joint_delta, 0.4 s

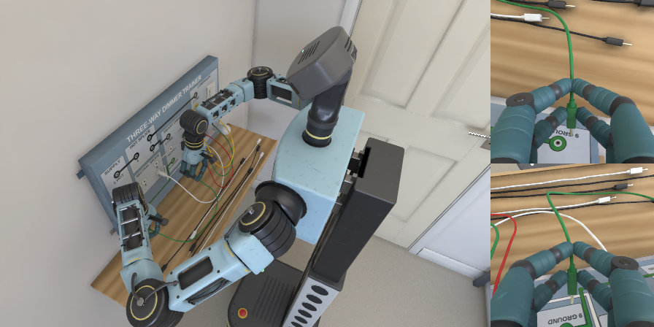R joints 80 25 -89 102 82 -81 -6, 425 -6 208, 0 13 -99, 12 98 13, 0, tips 19 -5 131, 19 7 131, -19 12 131, -19 -12 131. L joints 47 51 -58 102 69 -86 -40, 461 215 139, 0 -13 -99, -11 99 -13, 0, tips 19 5 130, 19 -6 131, -19 -12 131, -19 11 131. Torso joints 797. Base. Camera 2 545 1016, 26 -62 -74, -90 -43 5

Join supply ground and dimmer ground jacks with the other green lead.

R509513498438521514359500t500502499i500495498m500495498r500506498 L508482490483498504435500t500489494i500519490m500521489r500479489 B500500500
